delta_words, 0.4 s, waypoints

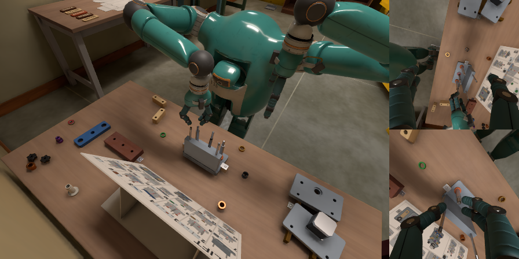R 32 514 489, -1 100 1, 97 1 26, 28, tips 0 -23 145, 12 22 147, -12 21 146. L 246 349 440, -1 100 0, -38 0 -93, 126, tips 0 75 145, 12 -74 147, -12 -74 147. Base. Camera 682, 4 75 66, 100 -6 0

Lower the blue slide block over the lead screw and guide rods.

R left 48 down 7 away 5 tipaway 3 ccw 24 tipleft 2 open 1t500500500i500500500m500500500 L right 0 B500500500
